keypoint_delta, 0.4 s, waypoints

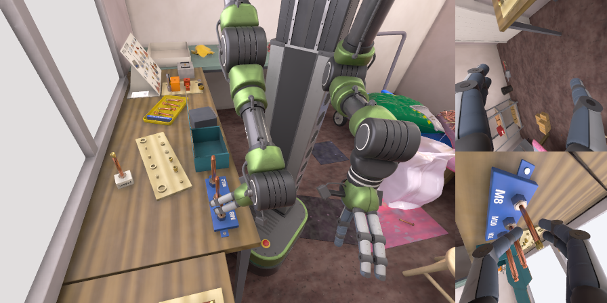R -8 515 368, -65 73 24, -64 -34 -69, 28, tips 0 -22 146, 12 20 146, -12 26 147. L 261 436 194, -13 71 -70, 13 71 69, 126, tips 0 75 145, 12 -74 147, -12 -74 147. Base. Camera 601, 1 65 76, 100 -1 0

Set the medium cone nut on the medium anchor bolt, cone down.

R500497500496498498502501504t500500500i500500500m500496500 L500497500 B500500500
